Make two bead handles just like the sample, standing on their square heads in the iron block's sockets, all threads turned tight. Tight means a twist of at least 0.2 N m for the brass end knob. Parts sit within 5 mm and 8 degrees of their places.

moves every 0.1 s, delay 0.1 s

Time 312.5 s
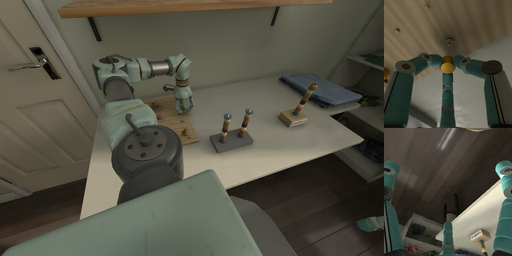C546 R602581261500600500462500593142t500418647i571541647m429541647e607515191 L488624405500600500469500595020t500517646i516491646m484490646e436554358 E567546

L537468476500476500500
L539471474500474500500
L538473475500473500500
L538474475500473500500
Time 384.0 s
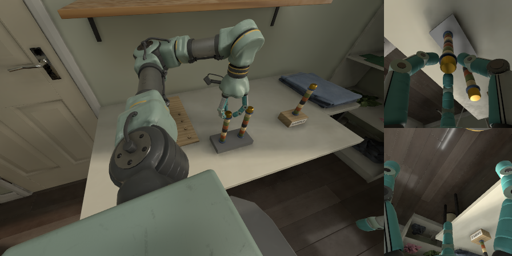C546 R601581261500600500462500593142t500418647i571541647m429541647e606515191 L534589355500600500458500591032t500525646i521488646m479488647e467546370 E567546

L500498499500419500500
L499498499500419500500t500496500i497502500m504502500e502500500
L499498499500420500500t500490500i496502500m505503500
L499499499500427500500t500496500i496502500
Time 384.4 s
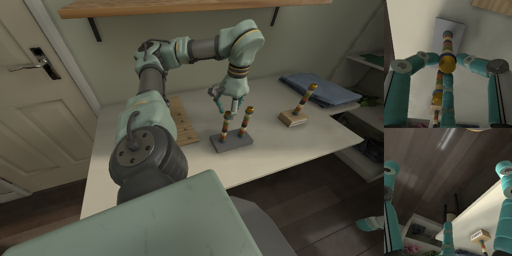C546 R601581261500600500462500593142t500418647i571541647m429541647e606515191 L534589355500600500405500530026t500520646i519489646m482490647e467547370 E567546

L499499498500466500500t500495500i496502500m505503500
L499499498500511500500t500498499i497501499m503502498
L500498498501549500500t500493498i493503497m508505496
L500499499501569500500t500490495i487507493m513508492
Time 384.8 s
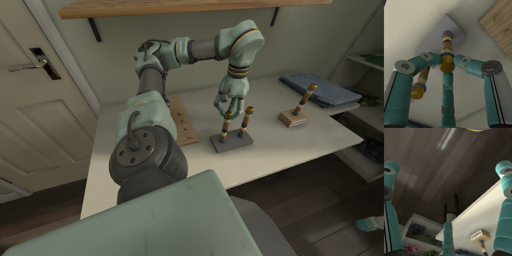C546 R601581261500600500462500593142t500418647i571541647m429541647e606515191 L534589355500600500401500515022t500518647i517490647m483491647e467547370 E567546

L500498499500577500500t500489495i487508493m514508493
L500498499500580500500t500490495m514507493
L499498498500581500500i489509494e500495499
L499498498500581500500
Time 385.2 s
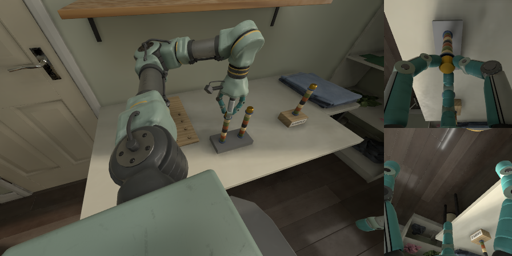C546 R601581261500600500462500593142t500418647i571541647m429541647e606515191 L534589355500600500434500575020t500517646i516490646m483492646e467547370 E567546

L499498498501581500500m514506493
L499498499501581500500
L499498499500581500500
L499498499500581500500
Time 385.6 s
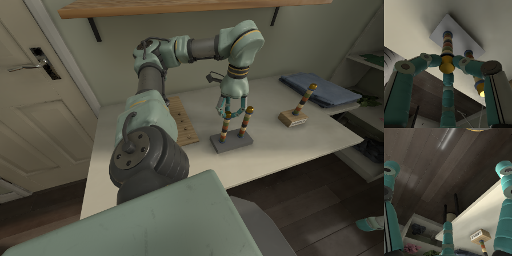C546 R601581261500600500462500593142t500418647i571541647m429541647e606515191 L534589355500600500512500599020t500516646i516490646m484491646e467546369 E567546

L499498499500581500500
L500498499500581500500
L500498498501581500500
L500497498501581500500e502493499
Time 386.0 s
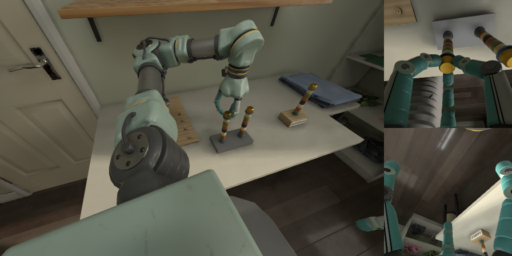C546 R601581261500600500462500593142t500418647i571541647m429541647e606515191 L534589355500600500581500558020t500516646i516490646m484491646e466546369 E567546

L499498498501581500500
L499497499500581500500
L499498499500581500500
L499497499500581500500
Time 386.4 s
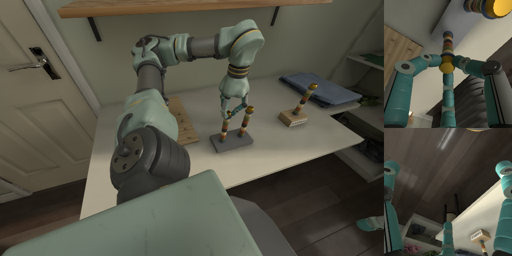C546 R601581261500600500462500593142t500418647i571541647m429541647e606514191 L534589355500600500598500478020t500516646i516490646m484491646e466544369 E567546

L500498499500581500500
L500498499501581500500
L500498499501581500500i489510494
L499498499501581500500
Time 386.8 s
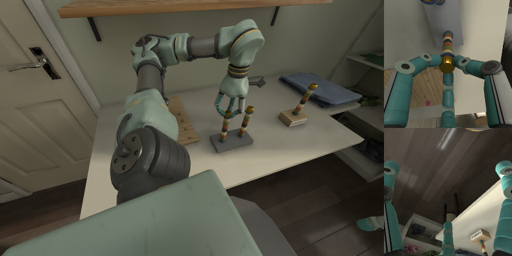C546 R601581261500600500462500593142t500418647i571541647m429541647e606514191 L534589355500600500549500413020t500516646i516490646m484491646e466543369 E567546

L499498499500581500500
L499497498500581501500e501494500
L499497498500581501500
L500497498501577500500
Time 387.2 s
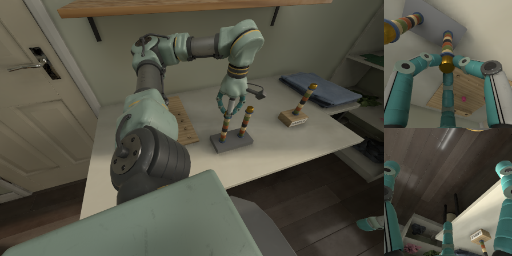C546 R601581261500600500462500593142t500418647i571541647m429541647e606515191 L534589355500600500469500405020t500517646i517491646m484491646e466543369 E567546

L499498499500557500500
L499498499500535500500
L499498499
hold
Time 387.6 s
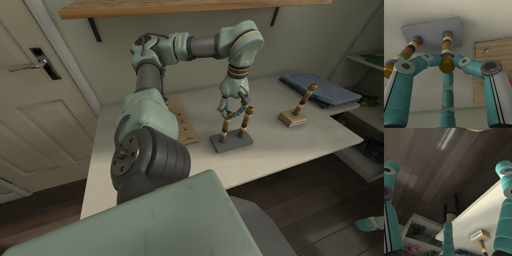C546 R601581261500600500462500593142t500418647i571541647m429541647e606515191 L534589355500600500421500439020t500517646i517491646m484491646e466543369 E567546

hold
hold
Lt500493496i491507495m510505495
L500499499500496500500t500498499i497502499m503502499
L500499499500477500500t500501500i501500500m499500500
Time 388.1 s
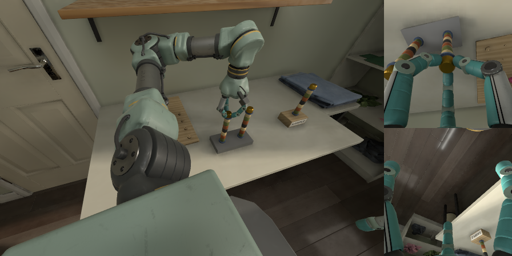C546 R601581261500600500462500593142t500418647i571541647m429541647e606515191 L534589355500600500420500440020t500517646i517491646m484491646e466543369 E567546

L500499499500454500500t500502500i502499500m498499500
L499499498500435500500t500503500i503498500m497498500
L499499498500425500500t500503500i503498500m497498500
L499499499500421500500t500503500
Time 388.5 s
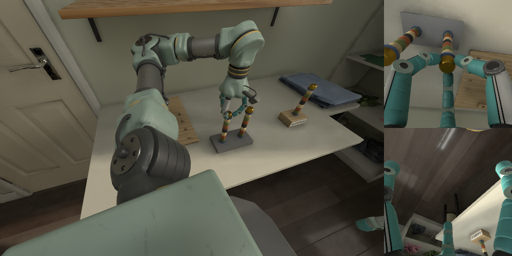C546 R601581261500600500462500593142t500418647i571541647m429541647e606515191 L534590355500600500453500412027t500520646i520490646m482490647e466543369 E567546

L499499499501420500500t500503500i500499500
L499498499501419500500m499499500e501498500
L499498498501419500500
L500498498500419499500
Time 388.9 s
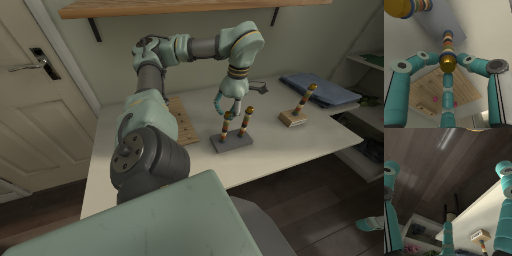C546 R601581261500600500462500593142t500418647i571541647m429541647e606515191 L534590355500600500543500409031t500524646i521488646m480488647e466543369 E567546

L500498498500419499500
L499499499500419499500
L499499499500419500500
L499499499500419500500
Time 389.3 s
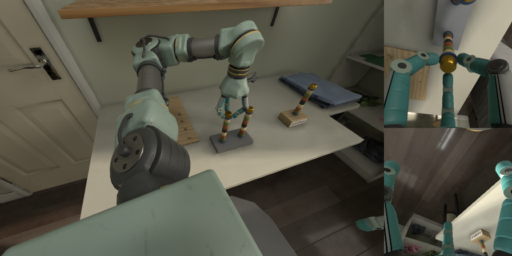C546 R601581261500600500462500593142t500418647i571541647m429541647e606515191 L534589355500600500592500461032t500524646i521488646m479488647e466544369 E567546

L499498499500419500500
L500498499500419500500
L499498499500419500500
L500499499500419500500
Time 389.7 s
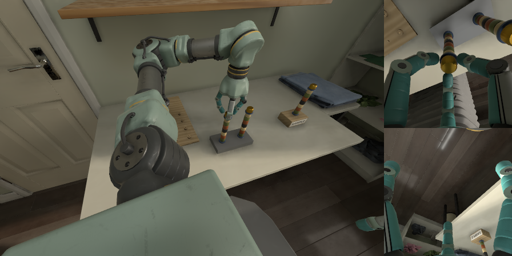C546 R601581261500600500462500593142t500418647i571541647m429541647e606515191 L534589355500600500591500542032t500524646i521488646m479488647e466545369 E567546

L499498498500419500500e502500500
L499498498500419500500
L499498498500419500500
L500498499500419500500
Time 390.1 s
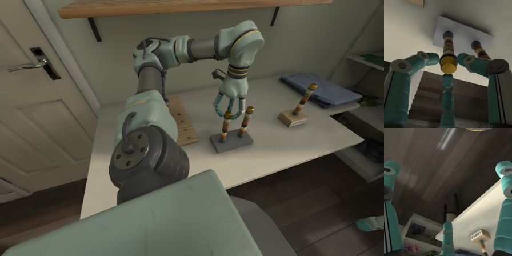C546 R601581261500600500462500593142t500418647i571541647m429541647e606515191 L534589355500600500529500596032t500524646i521488646m479488647e466546369 E567546

L500499499500419500500
L500499499500419500500
L500499499500420500500
L499498499500420500500
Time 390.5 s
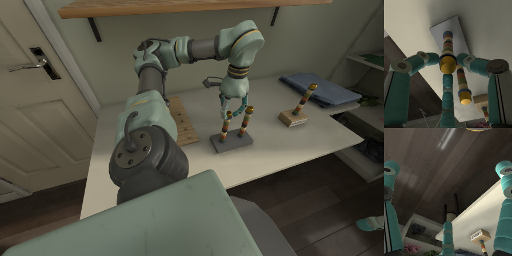C546 R601581261500600500462500593142t500418647i571541647m429541647e606515191 L534589355500600500449500586032t500524646i521488646m479488647e467546369 E567546

L499498499500419500500e502500500
L499498498500419500500
L499499498500423500500
L500499498500442500500
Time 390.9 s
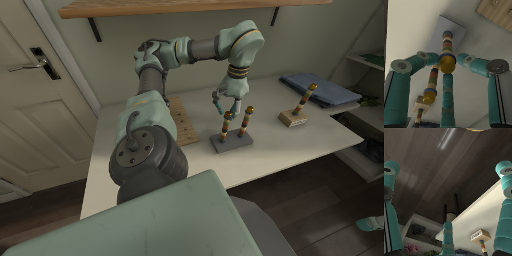C546 R601581261500600500462500593142t500418647i571541647m429541647e606515191 L534589355500600500402500520032t500524646i521488646m479488647e467547370 E567546

hold
L500498499
Lt500496500i497502500m504502500
L499498499i496502500m504503500
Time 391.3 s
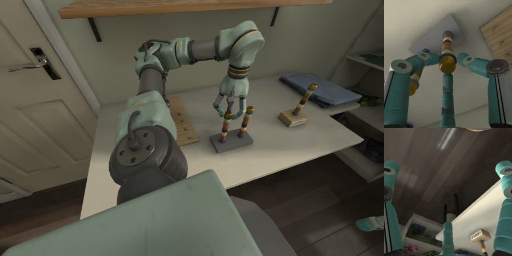C546 R601581261500600500462500593142t500418647i571541647m429541647e606515191 L534589355500600500402500480031t500524646i521488646m479488647e467547370 E567546

Lt500496500i496502500m504503500
Lt500496500i496502500m504503500
Lt500495498i493504496m508504496
Lt500483491i478512486m522513486
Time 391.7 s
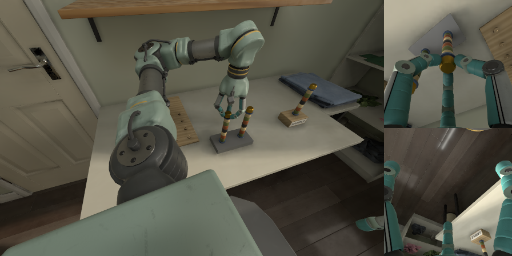C546 R601581261500600500462500593142t500418647i571541647m429541647e606515191 L534589355500600500402500480023t500519647i517490647m483490647e467547370 E567546

Lt500474483i467519474m533519473
Lt500472482i465520471m535520470
L499498498501503500500
L499497498501521500500
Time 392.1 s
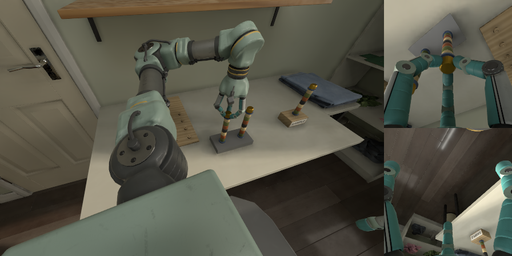C546 R601581261500600500462500593142t500418647i571541647m429541647e606515191 L534590355500600500402500480018t500517645i515491645m485491645e467547370 E567546

L499497498501542500500
L500498499500560500500
L500498499500570500500
L500498499500573500500
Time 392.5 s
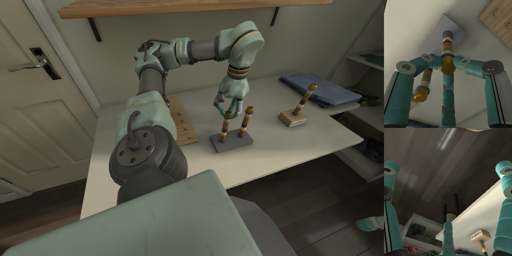C546 R601581261500600500462500593142t500418647i571541647m429541647e606515191 L534590355500600500404500529018t500517645i514491645m484492645e467547370 E567546

L499498499500575500500e500495499
L499498499500575500500
L499498499500576500500
L500498498501575500500
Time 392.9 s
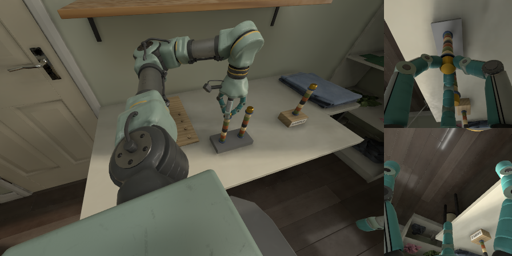C546 R601581261500600500462500593142t500418647i571541647m429541647e606515191 L534590355500600500443500582018t500517645i514490645m484492645e467546369 E567546

L499498498501574500500i468522472m536518471
L500498498501566500500
L499498499500557500500
L499498499500549500500
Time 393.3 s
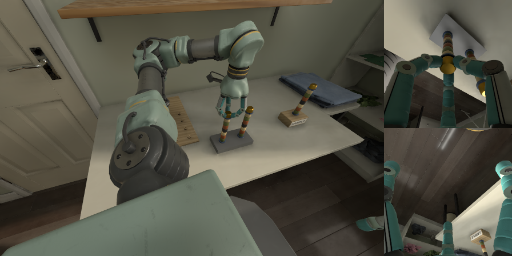C546 R601581261500600500462500593142t500418647i571541647m429541647e606515191 L534590355500600500514500599018t500517645i514491645m484492645e466546369 E567546

L499498499500544500500
L499498499500542500500
L499497498501542500500
L500497498501542500500
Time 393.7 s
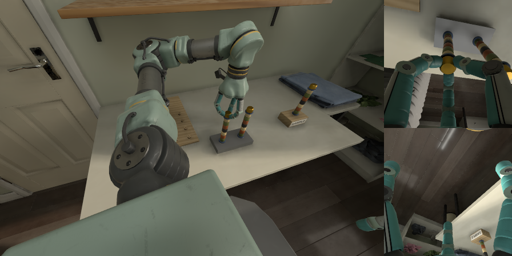C546 R601581261500600500462500593142t500418647i571541647m429541647e606515191 L534590355500600500557500582018t500517645i514491645m484492645e466546369 E567546

L500497498501542500500
L500498499500542500500m536517471
L499498499500542500500
L499498499500542500500e501494499
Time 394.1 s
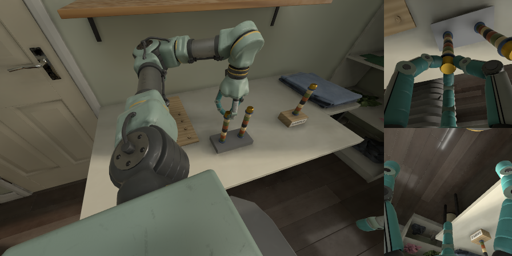C546 R601581261500600500462500593142t500418647i571541647m429541647e606515191 L534590355500600500586500550018t500517645i514491645m484492645e466546369 E567546

L499498499500542500500
L499497498500542500500
L499497498500541500500
L499497498501542500500
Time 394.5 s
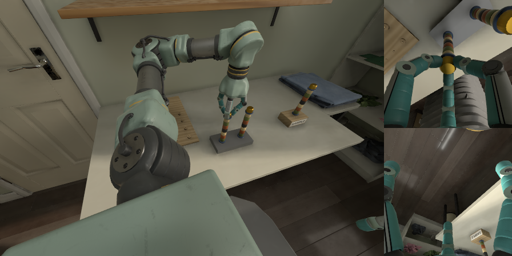C546 R601581261500600500462500593142t500418647i571541647m429541647e606515191 L534590355500600500600500509018t500517645i514491645m484492645e466544369 E567546

L500498499501542500500
L500498499501542500500
L500497499500542500500
L499497499500542500500i469523472m537516470
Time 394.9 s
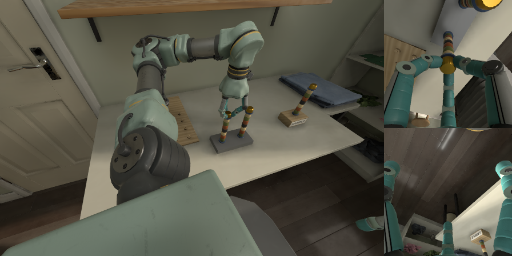C546 R601581261500600500462500593142t500418647i571541647m429541647e606515191 L534590355500600500594500467018t500517645i514490645m484493645e466544369 E567546

L499497499500541500500
L499497498500534500500
L499497498500526500500
L499497498500520500500
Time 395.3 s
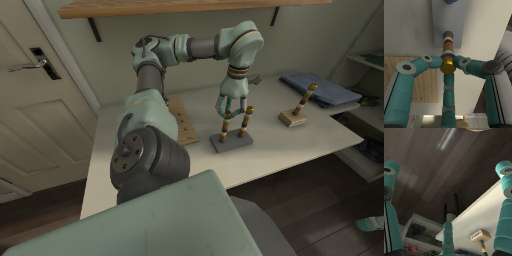C546 R601581261499600500462500593142t500418647i571541647m429541647e606515191 L534590355500600500574500433018t500517645i514490645m484493645e466544369 E567546

L499497498500516500500
L499498499500499500500i470525472m538514470
hold
hold
